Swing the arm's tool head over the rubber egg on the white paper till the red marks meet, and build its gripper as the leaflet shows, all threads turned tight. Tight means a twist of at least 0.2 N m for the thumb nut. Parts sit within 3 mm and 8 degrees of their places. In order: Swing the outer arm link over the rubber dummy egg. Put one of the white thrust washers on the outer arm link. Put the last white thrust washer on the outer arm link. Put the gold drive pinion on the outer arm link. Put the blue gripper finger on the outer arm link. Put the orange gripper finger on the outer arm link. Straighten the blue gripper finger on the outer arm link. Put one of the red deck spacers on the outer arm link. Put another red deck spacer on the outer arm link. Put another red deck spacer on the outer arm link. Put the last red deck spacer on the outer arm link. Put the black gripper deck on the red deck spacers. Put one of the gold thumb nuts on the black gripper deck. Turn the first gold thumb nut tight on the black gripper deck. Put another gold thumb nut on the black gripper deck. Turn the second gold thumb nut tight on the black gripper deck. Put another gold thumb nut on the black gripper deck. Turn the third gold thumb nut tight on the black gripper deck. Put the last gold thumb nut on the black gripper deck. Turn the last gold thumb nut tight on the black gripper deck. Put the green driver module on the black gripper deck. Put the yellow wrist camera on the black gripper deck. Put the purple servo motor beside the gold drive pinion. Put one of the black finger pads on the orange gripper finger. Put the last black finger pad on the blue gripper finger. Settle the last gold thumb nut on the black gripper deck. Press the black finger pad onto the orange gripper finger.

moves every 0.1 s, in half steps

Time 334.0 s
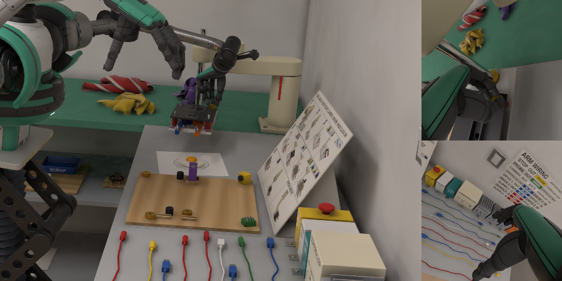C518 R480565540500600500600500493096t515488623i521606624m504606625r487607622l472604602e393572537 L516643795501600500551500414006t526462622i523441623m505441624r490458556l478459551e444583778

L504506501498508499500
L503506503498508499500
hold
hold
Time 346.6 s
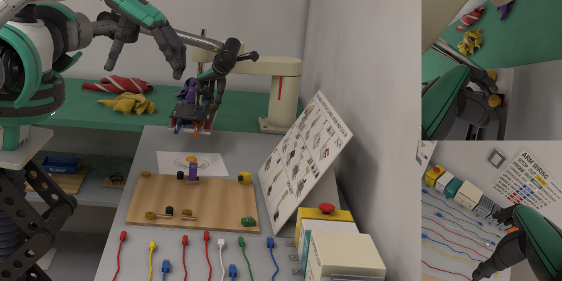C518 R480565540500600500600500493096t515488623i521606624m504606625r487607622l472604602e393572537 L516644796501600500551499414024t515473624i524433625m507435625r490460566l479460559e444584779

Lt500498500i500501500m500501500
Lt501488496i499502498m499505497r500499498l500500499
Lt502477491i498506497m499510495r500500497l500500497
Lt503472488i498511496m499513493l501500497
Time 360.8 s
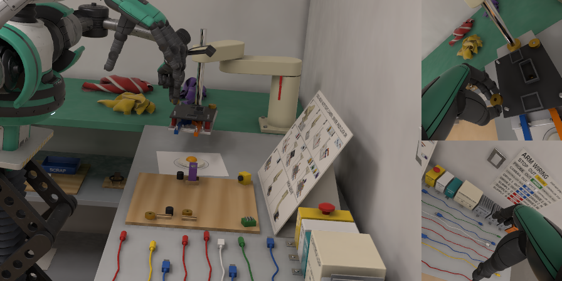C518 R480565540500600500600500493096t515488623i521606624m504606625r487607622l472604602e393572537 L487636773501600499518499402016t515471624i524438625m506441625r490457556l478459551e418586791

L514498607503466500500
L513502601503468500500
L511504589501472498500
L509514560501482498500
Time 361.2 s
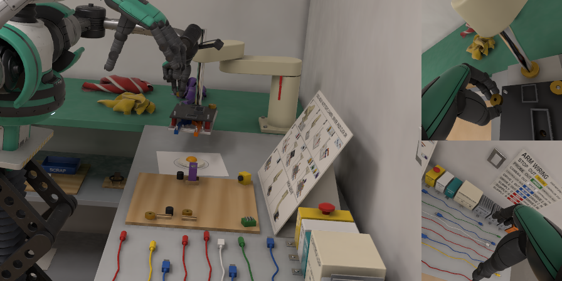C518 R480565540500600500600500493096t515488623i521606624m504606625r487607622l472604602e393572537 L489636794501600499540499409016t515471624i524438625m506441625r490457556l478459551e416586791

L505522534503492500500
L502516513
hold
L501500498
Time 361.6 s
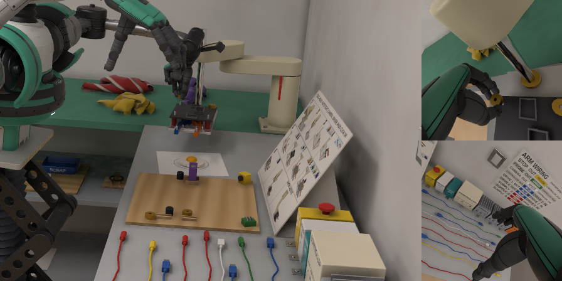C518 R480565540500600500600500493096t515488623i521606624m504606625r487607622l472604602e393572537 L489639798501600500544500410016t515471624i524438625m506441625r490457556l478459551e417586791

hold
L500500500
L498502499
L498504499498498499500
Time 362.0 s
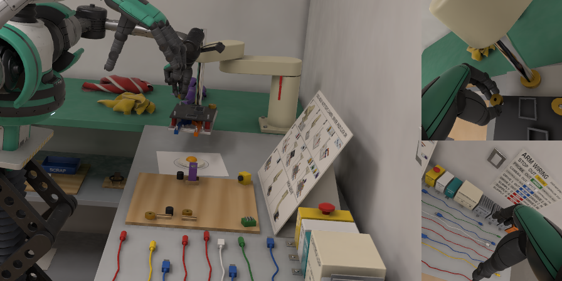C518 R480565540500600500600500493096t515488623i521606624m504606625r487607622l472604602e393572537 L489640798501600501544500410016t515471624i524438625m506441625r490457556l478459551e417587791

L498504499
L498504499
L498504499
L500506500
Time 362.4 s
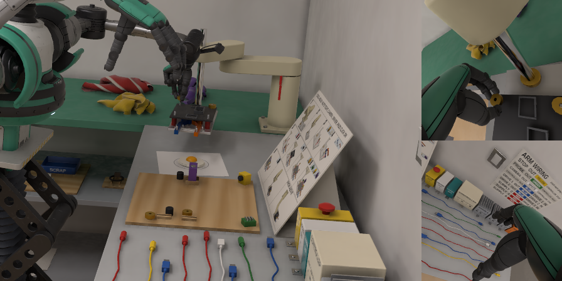C518 R480565540500600500600500493096t515488623i521606624m504606625r487607622l472604602e393572537 L489641798501600500544499410016t515471624i524438625m506441625r490457556l478459551e417587791

L500506500
L500506500
L500506500
L500506500
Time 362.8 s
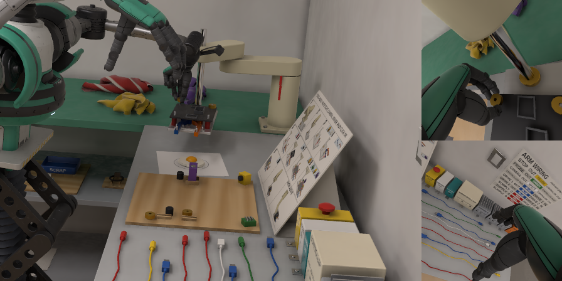C518 R480565540500600500600500493096t515488623i521606624m504606625r487607622l472604602e393572537 L489642798501600500544499410016t515471624i524438625m506441625r490457556l478459551e417587791

L500506500
L500506500
L500506500
L500504500
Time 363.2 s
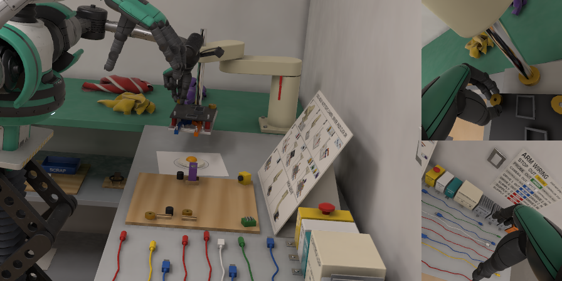C518 R480565540500600500600500493096t515488623i521606624m504606625r487607622l472604602e393572537 L489644798501600500544500410016t515471624i524438625m506441625r490457556l478459551e417587791

L500504500
hold
hold
L502502501500526500500
L502502501500554500500
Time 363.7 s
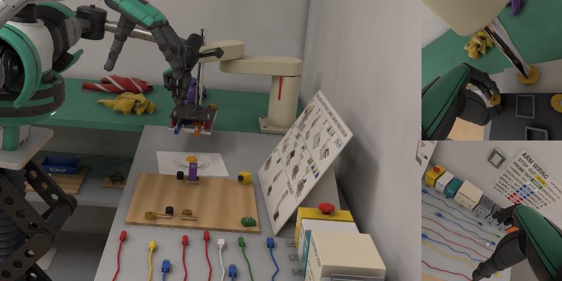C518 R480565540500600500600500493096t515488623i521606624m504606625r487607622l472604602e393572537 L489644798501600500538500408016t515471624i524439625m506441625r490457556l478459551e415587791

L500500500500574500500
L500502500500586500500
L500502500502590501500
L500500500503590500500e413518497
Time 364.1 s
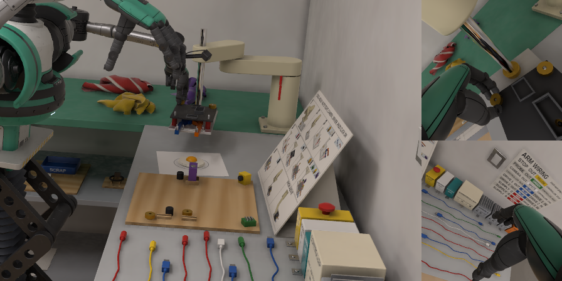C518 R480565540500600500600500493096t515488623i521606624m504606625r487607622l472604602e393572537 L489644798501600500480500402016t515470624i524438625m506441625r490457556l478459551e401590793

L500500500501590498500
L500502500498590499500e423516489
L500502500500590500500t501487496i498509497m500504499
L500500500500588500500e452514488
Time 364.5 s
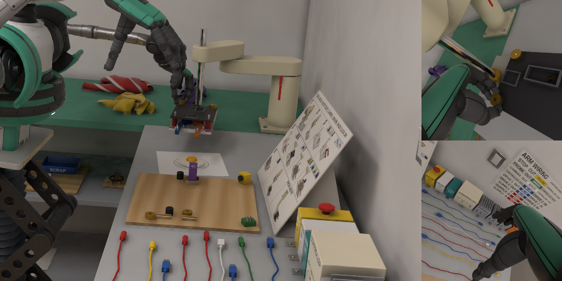C518 R480564540500600500600500493096t515488623i521606624m504606625r487607622l472604602e393572537 L490644799500600500425501434016t515470624i524438626m506441625r490457556l478459551e385593791

L498500499500578500500
L500502500500564497500t500491498i499508498m500504499
L500502500500540497500t500497499i500503499m500501499
L498500499t500501500i500499500m500499500
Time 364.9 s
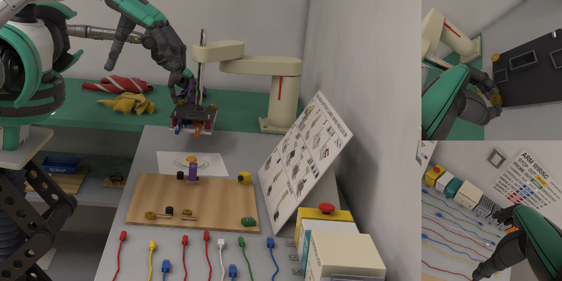C518 R480565540500600500600500493096t515488623i521606624m504606625r487607622l472604602e393572537 L490644799502600501403502475016t515470624i524437626m506441625r490457556l478459551e381594790

Lt500501500
Lt500502500i500498500m500498500
Lt500502500i500498500m500498500
Lt500506500i500494500m500492500r500501501l500501501
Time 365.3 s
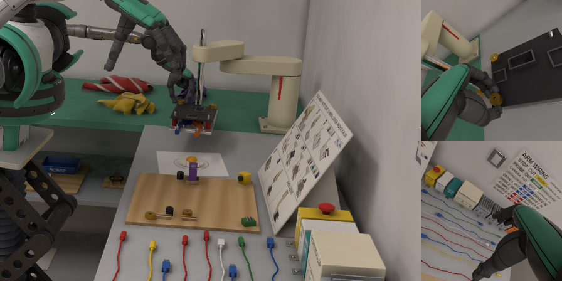C518 R480565540500600500600500493096t515488623i521606624m504606625r487607622l472604602e393572537 L490644798502600500403502476022t515473624i524434626m506438625r490457556l478459551e381594790

Lt500505500i500494500m500489500r500501502l501502503
Li500496500m500492500r500502506l501502505
Lt500501500m500497500r500501504
L500500500499494502500r500501507
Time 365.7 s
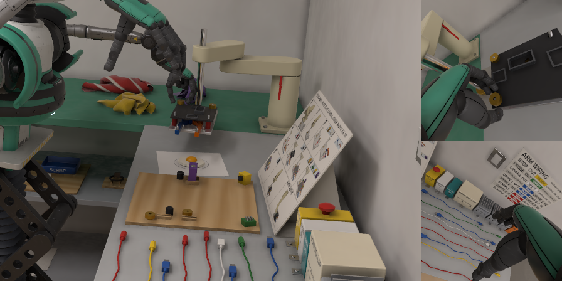C518 R480565540500600500600500493096t515488623i521606624m504606625r487607622l472604602e393572537 L490644798502600500403502475033t515477624i524429626m506429625r490459561l479461556e381594790

L500500500499466502500r500501505l500500502
Re500500500 L500500500500436500500r500501503e515500505
L498500499500410500500r500500502l500500502
L501498498500394500500r500500501l500500502
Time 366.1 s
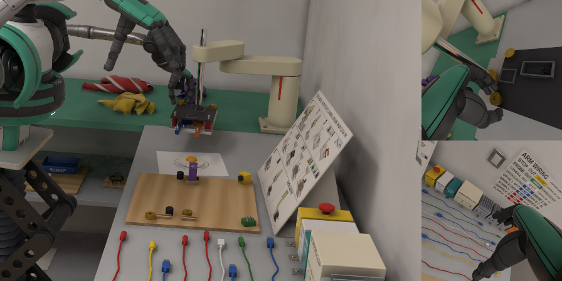C518 R480565540500600500600500493096t515488623i521606624m504606625r487607622l472604602e393572537 L489644798501600499428500431033t515477624i524429626m506429625r490460565l478461558e384593790

L501498498500386500500e585488512
L500500500500384500500
L502498501502384501500
L500500500500386503500
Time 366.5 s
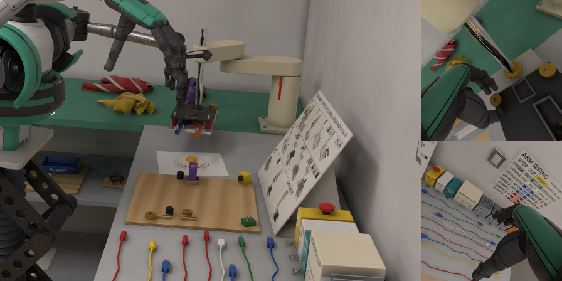C518 R480565540500600500600500493096t515488623i521606624m504606625r487607622l472604602e393572537 L489644798502600500503500400033t515477624i524429626m506429625r490460566l478461559e403590793

L501500498500386503500
L500500497500388503500
L501498498499398502500
L500498500499414502500e560486483
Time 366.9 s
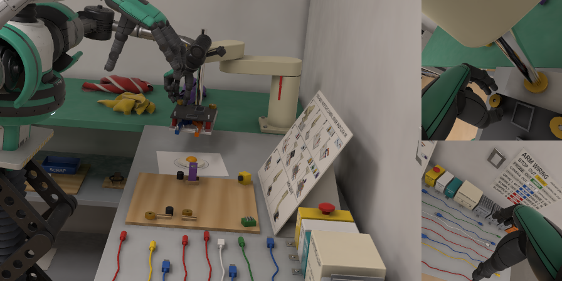C518 R480565540500600500600500493096t515488623i521606624m504606625r487607622l472604602e393572537 L490644798502600500572499430033t515477624i524429626m506429625r490460566l478461559e422587790

L500498500499450502500
L500498500500482500500
hold
L498500499
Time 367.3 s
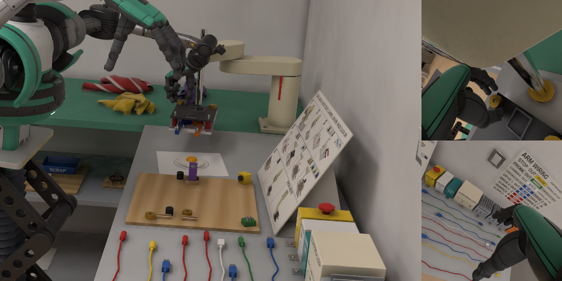C518 R480565540500600500600500493096t515488623i521606624m504606625r487607622l472604602e393572537 L489644798502600500581499442033t515477624i524429626m506429625r490460566l478461559e427585788

Lt500497500i500504500m500503500
L501498498t500495500i500507500m500505500
L504496498m500505500
Lt500496500i500505500m500505500
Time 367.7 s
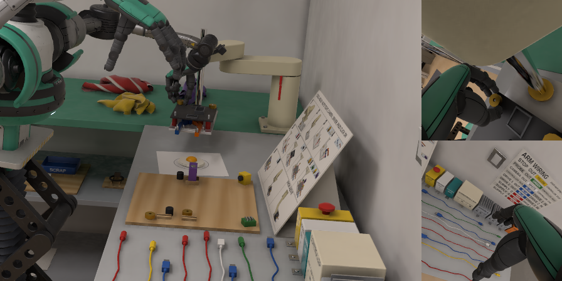C518 R480565540500600500600500493096t515488623i521606624m504606625r487607622l472604602e393572537 L490644798501600500581499442023t515473624i524436626m506434625r490460566l478461559e427585788

Lt500496500m500504500
Lt500498499i499503499m500502499
L500500500500504500500t501492498i499506498m500503498r500500498l501500499
L500500500500526500500r500500497l501499497
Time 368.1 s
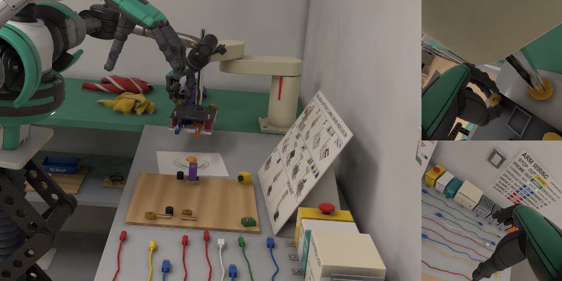C518 R480565540500600500600500493096t515488623i521606624m504606625r487607622l472604602e393572537 L490644798501600500579499439018t515470624i524437625m506437624r490460565l479461558e427585788

L500500500500552500500
L500498500502574501500t500491497i499506498m500503499r500500497
L500498500502584501500t500490497m500504499r500500497l500500498
L500498500500588500500t500488497i499507498l500500498
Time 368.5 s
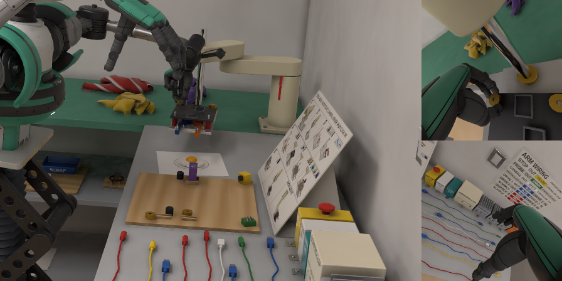C518 R480565540500600500600500493096t515488623i521606624m504606625r487607622l472604602e393572537 L490644798500600500536500407017t516470624i524438625m506437624r490460561l479460555e418587791

L498498499501590498500t500487496i499508498m500505498r500500497l500500498
Re500500500 L498498499501590498500t501485496m500506498r500500497l500499498e413526510
L498498499500590500500t501487496l500499498
L500498500500590500500t500488496m500505498r500499497l500499498
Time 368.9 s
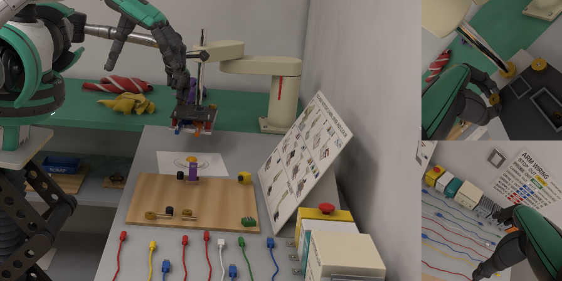C518 R480565540500600500600500494096t515488623i521606624m504606625r487607622l472604602e393572537 L490644798501600500471500404016t516469624i524438626m506437625r490460558l478459553e401591793

L500498500500590500500t500490497i498507498m500504498l500499498e417524492
L500498500500590500500t500491497i498506498
L498498499500588497500t500492498m500503499r499499499
L498498499500580497500i499505498e452512488
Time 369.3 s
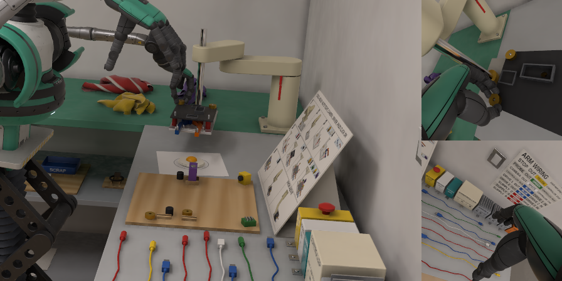C518 R480565540500600500600500493096t515488623i521606624m504606625r487607622l472604602e393571537 L490644798501600501419501441017t515469624i524438626m506437625r490459556l478458551e385595791

L500498500500566500500t500494499i499504499m500503499
L500498500498540499500t500498500i500502500m500501500r501500500
L500498500498518499500t500501500i500499500m500500499
L500496500500504500500i500499500m500499500
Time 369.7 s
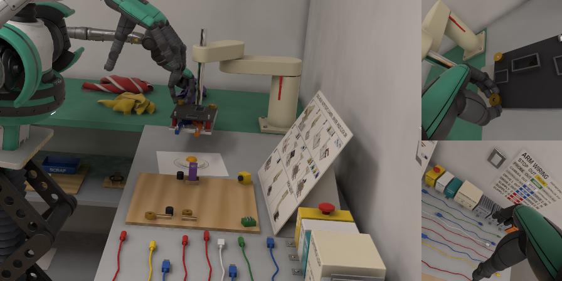C518 R480565540500600500600500493096t515488623i521606624m504606625r487607622l472604602e393571537 L490644798501600500407501464019t516471624i524437626m506436625r491458556l478458551e381596790

L501496498500492500500t500502500i500498500m500498500
L500498497498466499500t500502500i500498500m500497500e509500502
L498500499497438500500t500505500i500493500m500494500r500501502l500501501
L500500500499414502500r500503503e546492511
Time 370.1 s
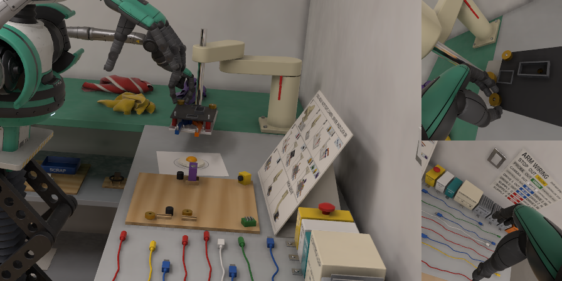C518 R480565540500600500600500493096t515488623i521606624m504606625r487607622l472604602e393572537 L490644798501600499422500437027t515474624i524432626m506432625r491459557l478459551e383595790

L502498501500398500500r499501506l500502505
L502498501500392500500l500501503
L502500501502392501500r499500503l500501503
L502500501500392503500r500500502l501502503
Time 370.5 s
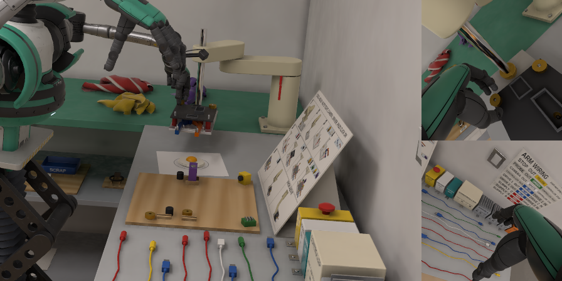C518 R480565540500600500600500493096t515488623i521606624m504606625r487607622l472604602e393572537 L490643798502600500489500401032t515477624i524429626m506430625r490460562l478460555e400591793

L500500500499392502500r500500502
L500500500499392502500r500499503l501501503
L500500500500394503500t500498500i500504499m500502500l500499503e591476483
L500498500500404503500t500496500i500506499m500504500l500499502
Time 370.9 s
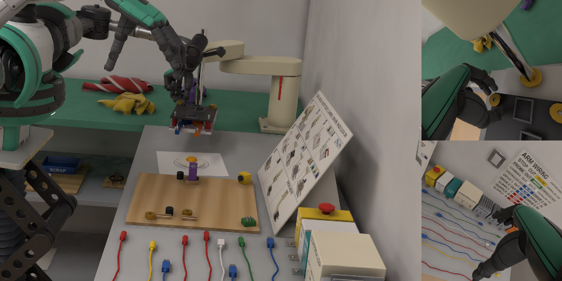C518 R480564540500600500600500493096t515488623i521606624m504606625r487607622l472604602e393572537 L490643798502600500561499421030t515476624i524431625m506431625r490460566l479461559e420586790

L500496500499422502500i500506500r500500501
L497502500499454502500t500496500i500504500m500504500
L500502500t500497500i500503500m500504500
L500502500t500497500m500504500
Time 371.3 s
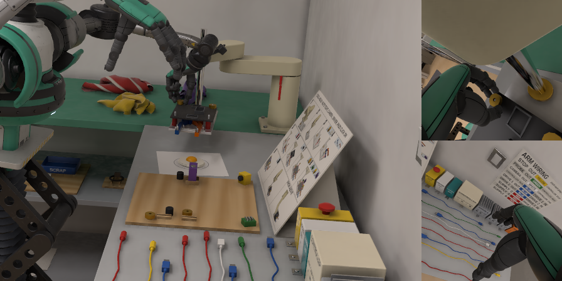C518 R480565540500600500600500493096t515488623i521606624m504606625r487607622l472604602e393572537 L490644798501600500581499441021t515472624i524437625m506436625r490460566l479461560e427585788

L500502500500504500500m500501500
L500500500500526500500t500490497i499505498m500503498r500500498l500500498
L500500500500552500500t501483495i498508498m500506497r500500497l501500497
L499500502500574500500t501485495
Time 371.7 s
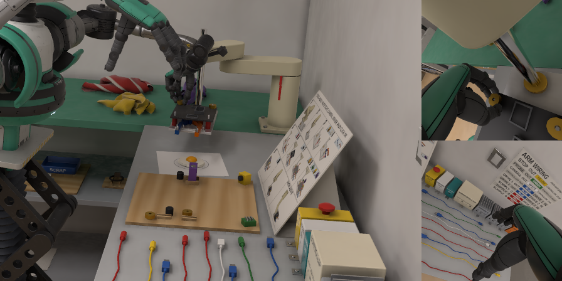C518 R480565540500600500600500493096t515488623i521606624m504606625r487607622l472604602e393572537 L490644798501600500564499423017t516469624i523438625m506437624r490460564l479461558e424585789

L497498500500584500500t501485496i499509498m500507498r500500497l501499497
L497498500500588500500t501484495r500500497
L498498499500590500500t500483494i499510497m500508497l500500498
L498498499501590498500t500482494m499508497r500500497l500500498e415528506
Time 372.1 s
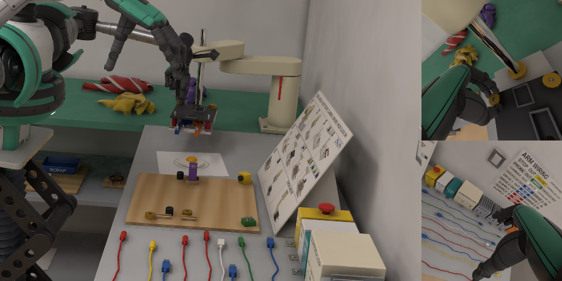C518 R480565540500600500600500493096t515488623i521606624m504606625r487607622l472604602e393571537 L490644798501600500504500400016t516469624i524438625m506437625r490460561l479460555e410588792

L498498499501590498500t500484495l500500498
L498498499501590498500t500486496i499508498m500507498r500499497l500499498e412532495
L500498500500592500500t500487496m500506498r500499497l500499498
L500498500500592500500t499488497i499507498e425522489
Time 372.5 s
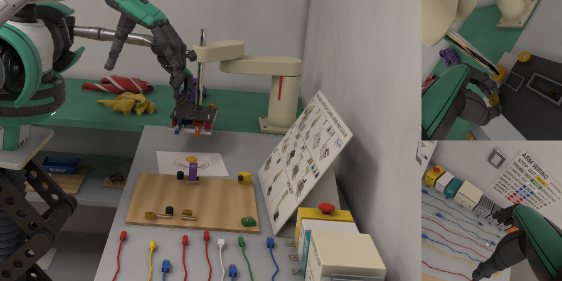C518 R480564540500600500600500493096t515488623i521606624m504606625r487607622l472604602e393571537 L490644798500600500441500419016t516469624i524439625m506437625r490459558l479459552e392594792

L498500499501588498500t500489497i499506498m500505498r500499498l500499499
L500498500500580497500t500491497i499505498l500499499e451520487
L500498500498566499500t500493499i499504499m500503499
L500498500498540499500t500498500i500501500m500501500r500500501
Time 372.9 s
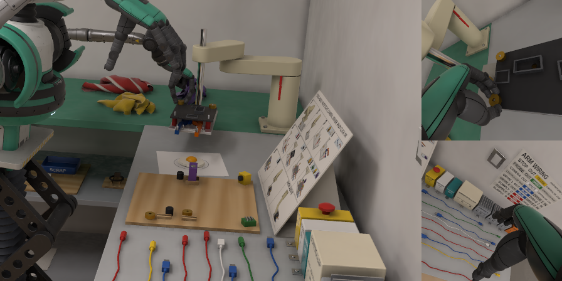C518 R480564540500600500600500493096t515488623i521606624m504606625r487607622l472604602e393571537 L490644798501600500408501460017t515470624i524439625m506437625r490458556l478458551e382597790

L500498500498518499500t501500500i500499500m500499500r500501501l500501501
L500498500498504499500t500501500i500499500m500499500
L500496500500492500500i500498500m500498500
L500496500500466500500t500502500i500497500m500497500
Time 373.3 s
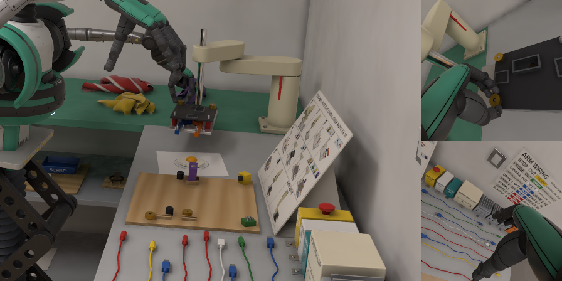C518 R480565540500600500600500493096t515488623i521606624m504606625r487607622l472604602e393572537 L490643798501600500409501459021t516472625i524437626m506435625r490459557l478459552e382597789

L500498500500436500500t500505500i500493500m500494500r500500501l501500501e523494507
L501500498500414500500i500493500r500500503
L501500498500400500500r500501503l501501505
L500500500500394500500i499498500r499499505e587478512
